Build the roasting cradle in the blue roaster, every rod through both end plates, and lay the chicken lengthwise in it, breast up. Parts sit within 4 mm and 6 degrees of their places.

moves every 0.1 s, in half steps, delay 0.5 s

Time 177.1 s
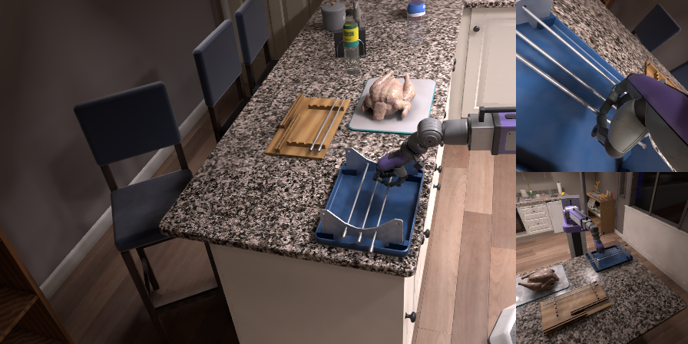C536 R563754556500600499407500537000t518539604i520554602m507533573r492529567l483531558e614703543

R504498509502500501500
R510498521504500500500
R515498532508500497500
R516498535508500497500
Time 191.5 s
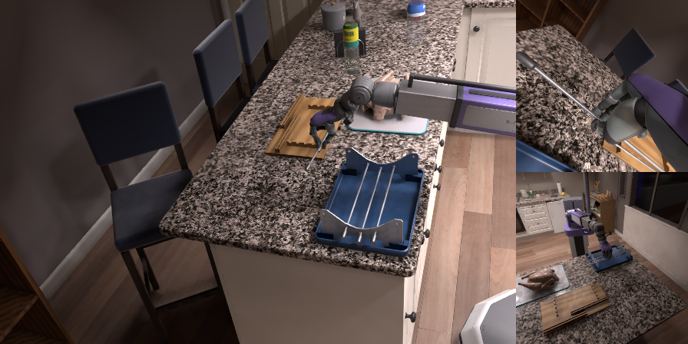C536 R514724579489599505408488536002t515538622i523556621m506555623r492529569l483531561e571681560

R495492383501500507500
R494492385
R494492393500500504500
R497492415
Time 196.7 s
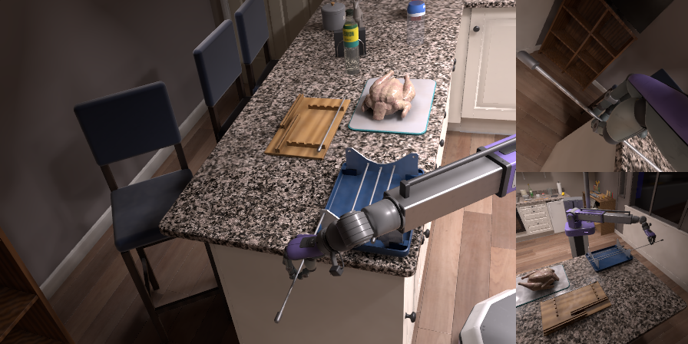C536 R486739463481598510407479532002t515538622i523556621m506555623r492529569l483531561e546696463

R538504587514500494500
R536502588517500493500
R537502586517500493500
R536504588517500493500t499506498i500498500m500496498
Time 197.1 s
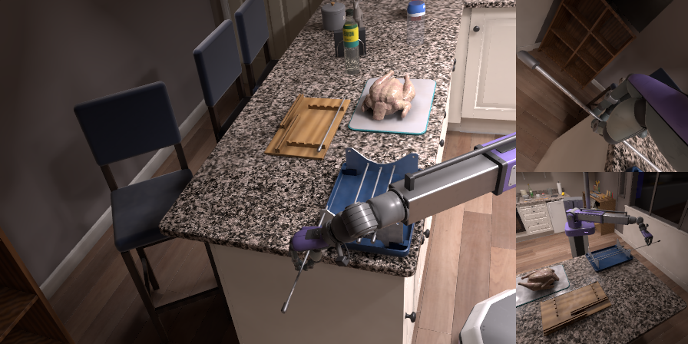C536 R492740474482598511407480530002t515538622i523556621m506555623r492529569l483531561e552696475

R537504589517500493500
R534504583520500492500
R524506558523500490500
R512508529528502490500
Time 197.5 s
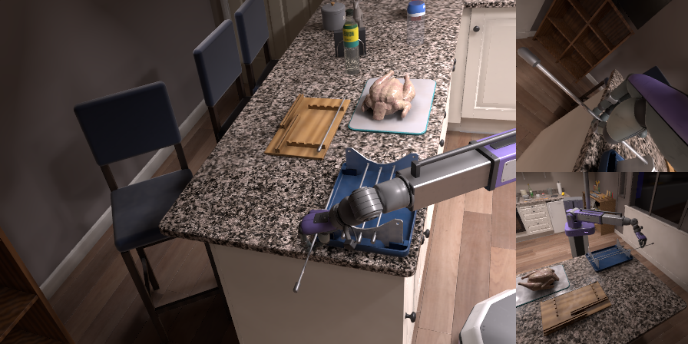C536 R498741489485597519406480527002t515538622i523556621m506555623r492529569l483531561e557697483

R504506509525502490500
R502504501520500492500
R502504501517500493500
R501504498517500493500
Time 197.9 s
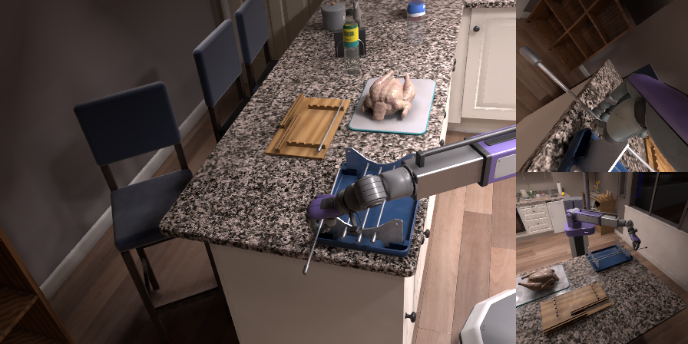C536 R505742508490594532405482524003t515538622i524556622m506555623r492529569l483531561e562699495

R501502498512500495500
Rt500505499m500497499
Rt500502500i500499500m500499500r500500499
Rt500499500i500501500m500501500r500500501l499500500
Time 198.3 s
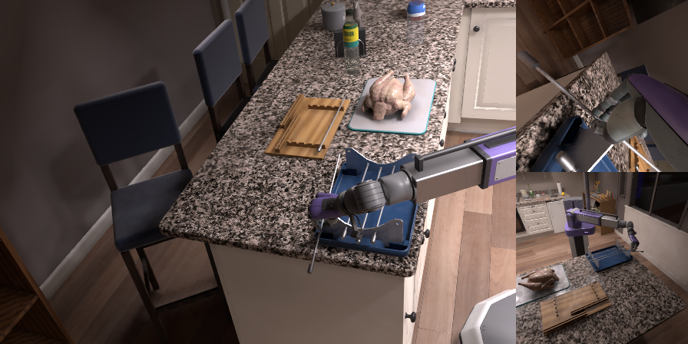C536 R506743511496589545404484522002t515538622i524556622m506555623r492529569l483531561e561701492

Rr499500500l500500499
Rt500499499i500501500m500501499r500500499l501500500
Ri500501501m500501500r500500499l501500500
Rt500497500i500503501m500503500
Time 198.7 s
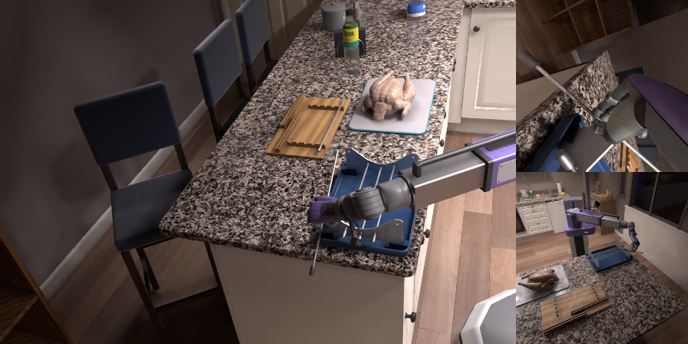C536 R506744510499585552403485521003t515538622i524556621m506555623r492529569l483531561e559703489

Rt500495500i500505501m500506500r500501503l500500502
Rt500497500r499502504l499501504
Rr499502506l500501505
Rr500500504l500500503
Rr500500504l500501502
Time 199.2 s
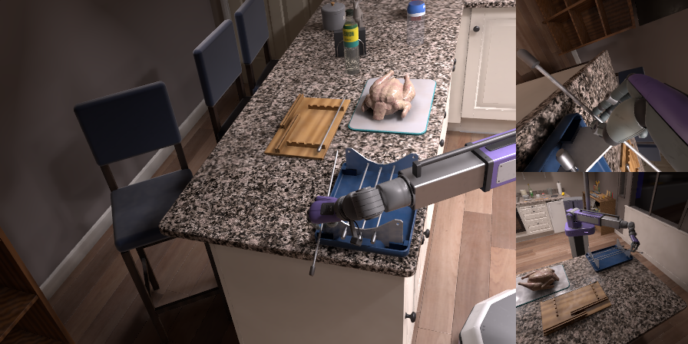C536 R506744511499585552403486521006t515536622i524558622m506557623r492529569l483530561e559703489

Rl500501505
Rr500501502
hold
hold
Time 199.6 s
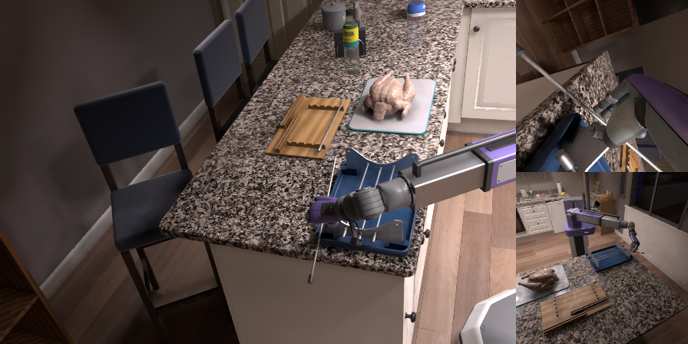C536 R506744511499585552403486521015t515533622i524562623m506562623r491531573l482531564e559703489

R502484492
R503468486
R504450484
R503440495
R507426522
R514418548
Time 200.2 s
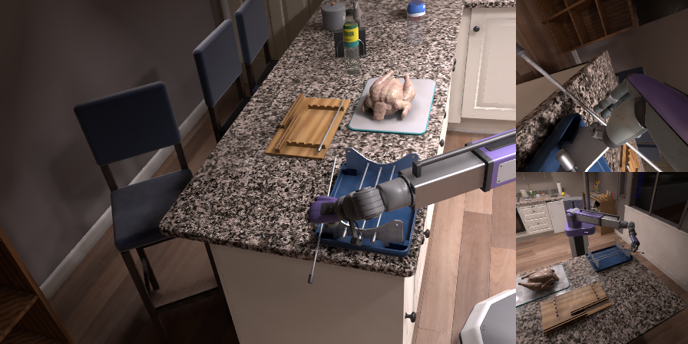C536 R506744511499585552403486521015t515532622i524562623m506562623r492531578l482532570e559702488

R524418571
R529428578
R528446568
R520462549
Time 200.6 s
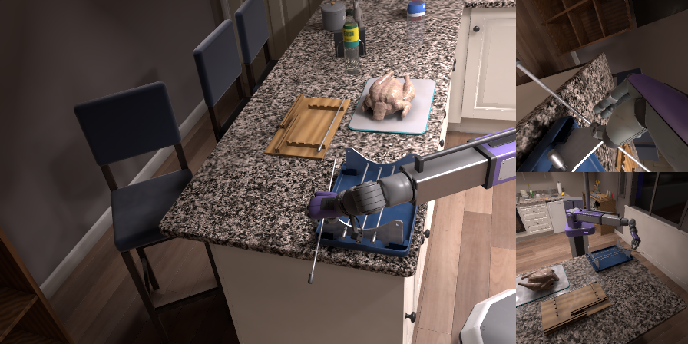C536 R506736508498585552403485521015t515532622i524562623m506562623r492531578l482532570e559696487

R512480524
hold
hold
hold
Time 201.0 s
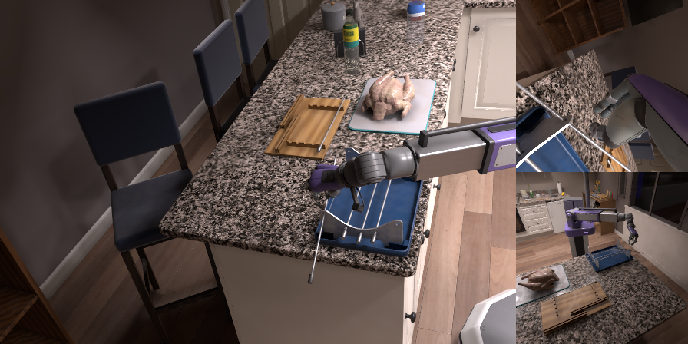C536 R510720521498586552403486521015t515532622i524562623m506562623r492531578l482532570e564681499

Rt500499500i500502500
Rt500490502i499513501m499494497
Rt500475503i497527500m499484487
Rt500466501i494534497m500477472
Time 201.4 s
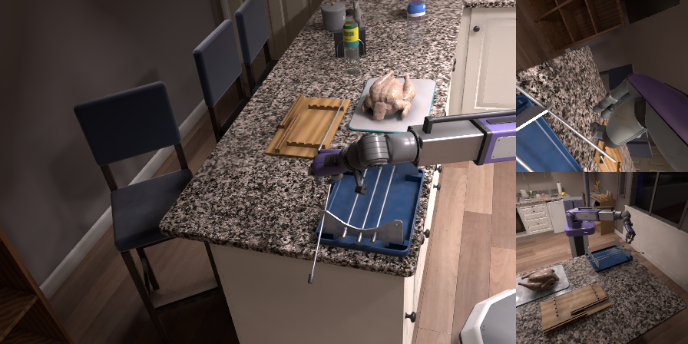C536 R512716526498585552403486521015t515532622i524562623m506562623r492531578l482532570e565679502

Rt500470498i494527495m500482471
Rt500480497i497515496m500492483
Ri497506498m501497490
hold
hold
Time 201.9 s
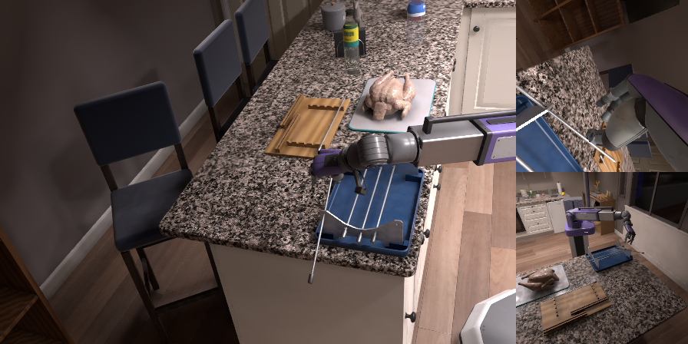C536 R512716526499585552403485521036t515516625i522582624m506550614r492531578l482532570e565679502

R503502508497504496500t500503500i499497501
R505508516495508493500t501507500i500494502
R507518526490514488500t500510500i500491503
R510526532488518485500t500511500i500490502
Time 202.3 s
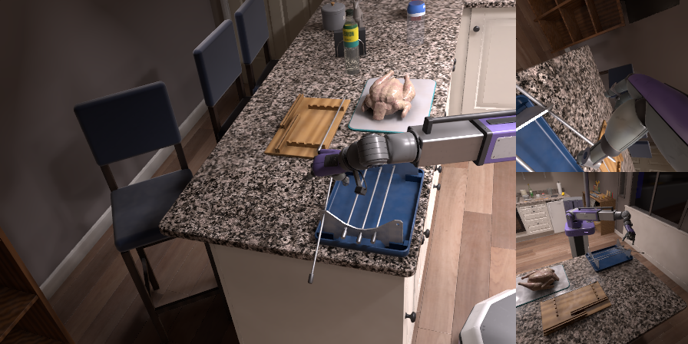C536 R512716526499585552403485521065t515490622i516603619m506536588r492531578l482532570e565679502

R510534537488518485500t500510497i500490496
R511540535490514488500t500511489i500490490
R512542529t500510487i500490486
R511536522t501509489i501490488
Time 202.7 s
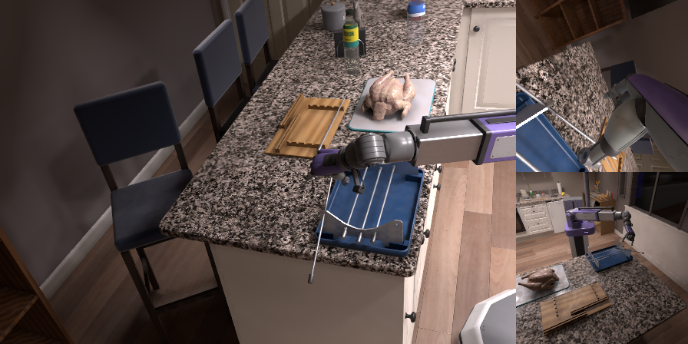C536 R513718527503586550404489525058t515495622i515599620m506536587r492531578l482532570e564679503

R507522513t501508493i501490493
R503508506t501509495i501490497
Rt501510496i501491499
Rt501510498i501490499
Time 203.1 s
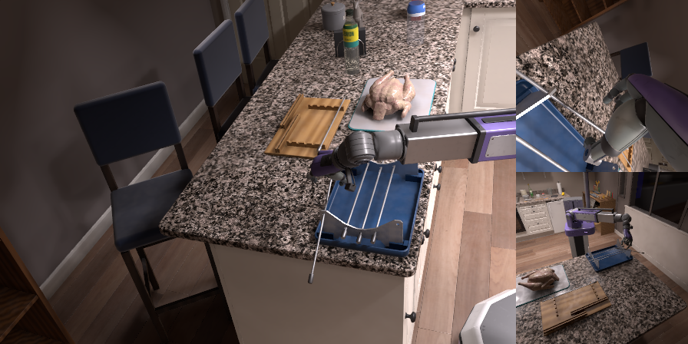C536 R515726534516589543406500535033t515511613i515583612m506536587r492531578l482532570e559683509

Rt501510499i501495500
Ri501495500
Rt499497499i500498499m500500499r500500499
Rt500497499i501496498m500498496r500499496l501500497
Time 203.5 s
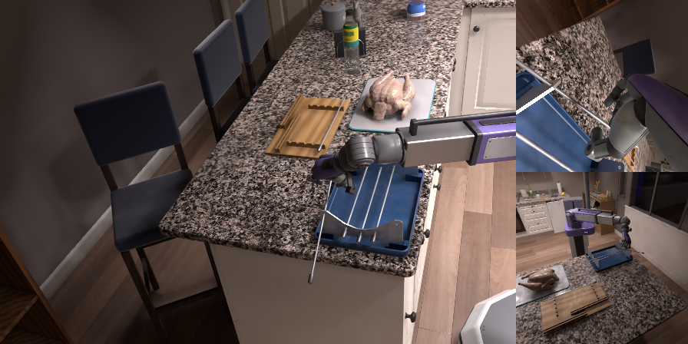C536 R516729536516589543406500535016t517522605i517571605m506536587r492531578l482532570e560685511

Rt500499499i500496498m500498496l501499496
Rt500499501i500500501m500501501r499500500l500501502
Rt500502501
Rt500500501i500501500
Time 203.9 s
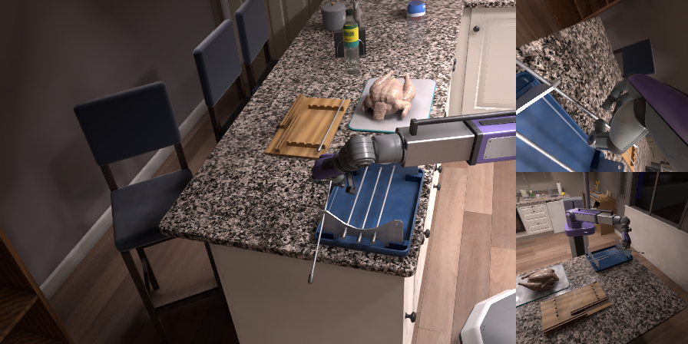C536 R516729536516589543406500535004t518532604i518564605m506536587r492531578l482532570e560685511

Rt500503499i500497499m500500499r500499498l500500499
R504500502t500502500i500501500m500500501r500500499l500500501
R504508505t500502500i500499500l500500501
R504514509t500502500i500502500
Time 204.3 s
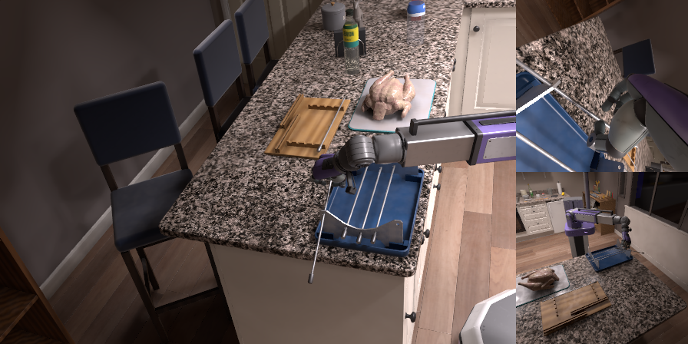C536 R516729536516589543406500535005t517528604i518562604m506535585r491531577l482532568e560685511

R504518509t500501500i500501500
R504514509
R504508505
hold
hold
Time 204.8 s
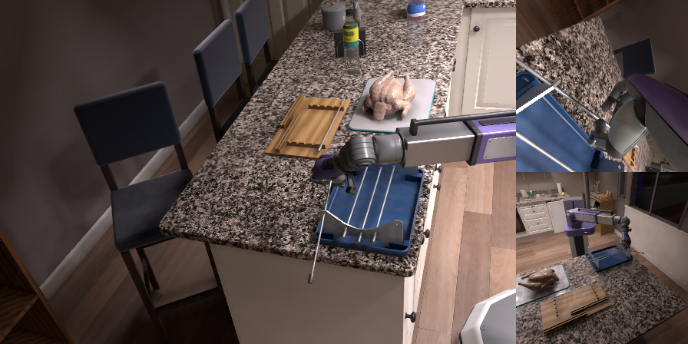C536 R516730536516589543406500535002t517532604i518562604m507536587r491532578l482532570e560687511

Rt500503500i500497500
Rt500505500i500496500
Ri500496499
Ri501495499
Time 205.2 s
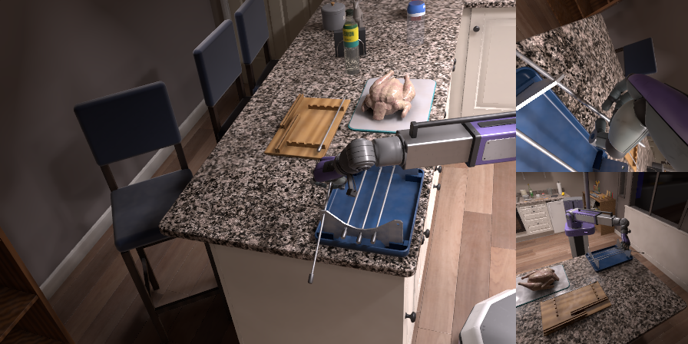C536 R516733537516589543406500535002t517533604i519563604m506536587r491532578l482532570e561688512

Rt500502500i501495499
Rt500502500
Rt500502500i500496499
Rt500500499i500499499m500500499
Rt501501497i501498498m500498496r501499496l501500497
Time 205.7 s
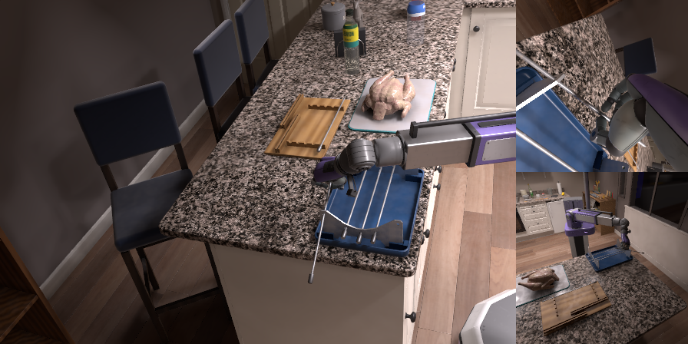C536 R516733537516589543406500535000t517537604i519559604m506536587r491532578l482532570e561689512

Rt501501498m500498496l502499496
Rt500503498i500497498m500498496r500499496
Rt500503499m500498496r500499496l501499496
Rm500498496r500499496l501499496
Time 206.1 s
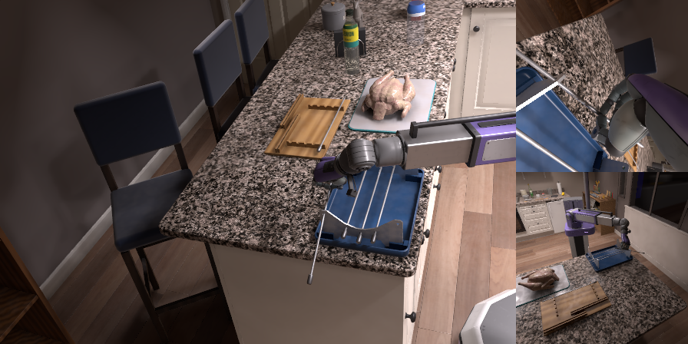C536 R516733537516589543406500535000t517539604i519554603m506536587r491532578l482532570e561689512

Ri501497499m500499496r500499496l501500496
Rm500499496r500499496l501500497
Rt500504498m500499496r500499496
hold
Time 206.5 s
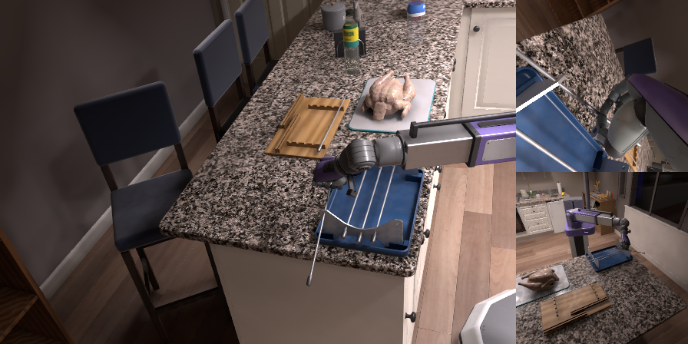C536 R516733537516589543406500535000t518539603i520553602m507534582r492531574l483531566e561689512

Ri500496498m500500497r500500496l500501499
hold
hold
R503500504495500502500
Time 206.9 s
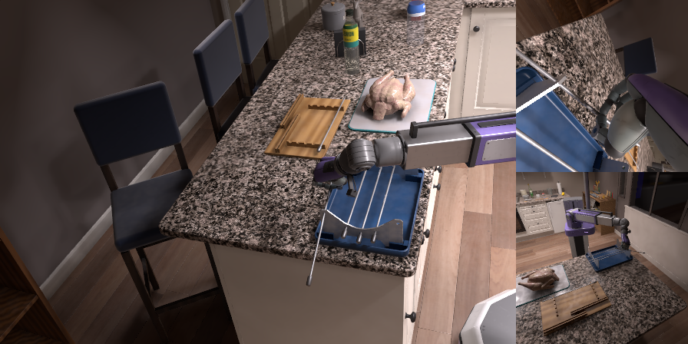C536 R516733537516589543406500535000t518539603i520553602m507532577r492529569l483530560e561689512

R503504504489500503500
R503506506486500506500
R506508505485500508500
R505510507485500508500
R506510505483502507500
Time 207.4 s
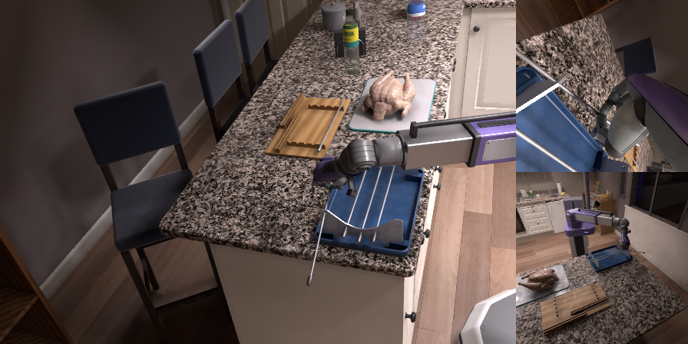C536 R516733537516589543406500535000t518539604i520553602m507532574r492529567l483531559e561689512

R503510506483502507500
R505510507483502507500
R504510509483500507500
R507510513483500507500
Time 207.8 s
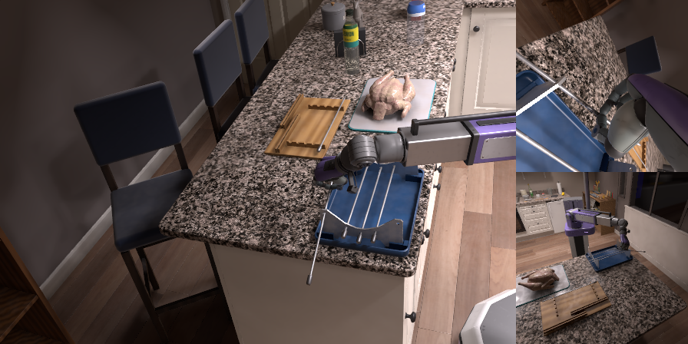C536 R517735538512593534406500535000t518539604i520553602m507532574r492529567l483531559e563689517

R513510531480500508500
R524512550479500510500
R529512567479500510500
R532512573480500508500
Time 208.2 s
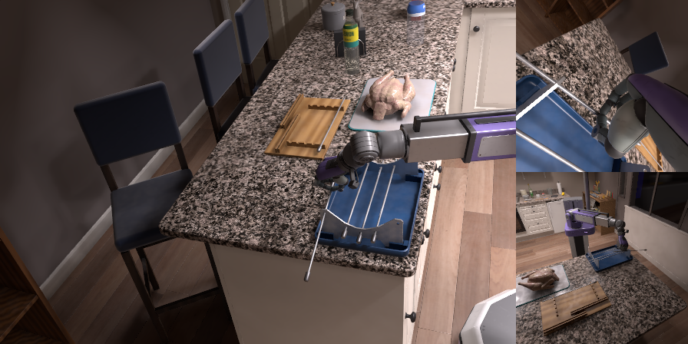C536 R517737538509596525407499537000t518539604i520553602m507532574r492529567l483531559e565690521

R531512575484500505500
R530510572489500503500
R527506561
R522502549497500501500
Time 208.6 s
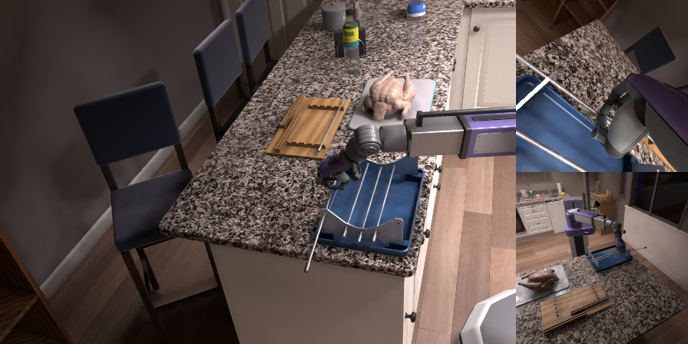C536 R519740543504599512407500537000t518539604i520552602m507532574r492529567l483531559e569691530

R514500530t500504498m500501499r500500497
R507498513
Rt500504499
hold
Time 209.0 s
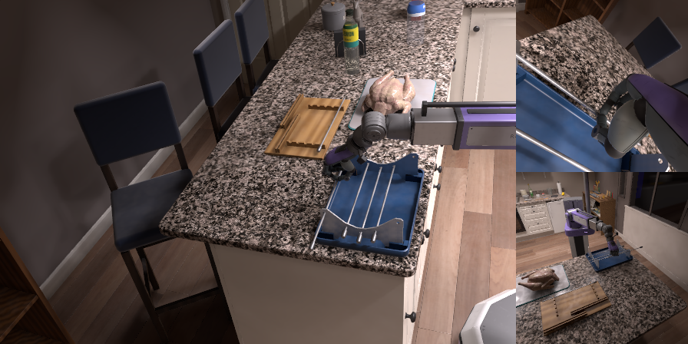C536 R524742558500600500407500537000t518540603i520551602m507532574r492529567l483531559e577694548

hold
Rt500502499i500499499
Rm500500502r499500501l501500503
Rm500500503r499500502
